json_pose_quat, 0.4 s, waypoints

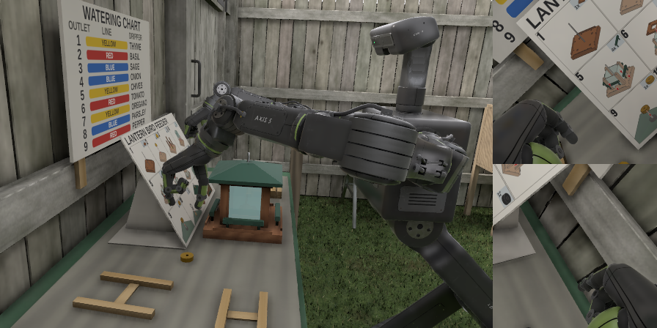R 620 -427 963, 1 0 -100, 90 44 0, 70, tips 15 -12 123, 15 104 124, 6 43 74, -10 40 66, -21 39 60. L 549 209 977, 0 -1 -100, -98 22 0, 27, tips 15 -18 124, 15 -76 125, 6 -43 74, -10 -40 66, -21 -39 60. Base. Camera 415 971 1271, 1 -97 -26, -100 -2 4
{"right": {"position": [0.620, -0.427, 0.963], "rotation": [0.003, 0.527, 0.850, 0.000], "gripper": 0.070, "thumb": [0.015, -0.012, 0.123], "index": [0.015, 0.104, 0.124], "middle": [0.006, 0.043, 0.074], "ring": [-0.010, 0.040, 0.066], "little": [-0.021, 0.039, 0.060]}, "left": {"position": [0.549, 0.209, 0.977], "rotation": [0.003, 0.624, -0.781, 0.003], "gripper": 0.027, "thumb": [0.015, -0.018, 0.124], "index": [0.015, -0.076, 0.125], "middle": [0.006, -0.043, 0.074], "ring": [-0.010, -0.040, 0.066], "little": [-0.021, -0.039, 0.060]}, "base": [0.000, 0.000, 0.000]}

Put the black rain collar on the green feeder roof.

{"right": {"position": [0.616, -0.424, 0.884], "rotation": [0.002, 0.527, 0.850, 0.000], "gripper": 0.036, "thumb": [0.016, 0.013, 0.110], "index": [0.015, 0.080, 0.110], "middle": [0.006, 0.044, 0.075], "ring": [-0.010, 0.040, 0.065]}, "left": {"thumb": [0.015, -0.018, 0.125], "index": [0.014, -0.076, 0.125], "middle": [0.006, -0.044, 0.075]}}
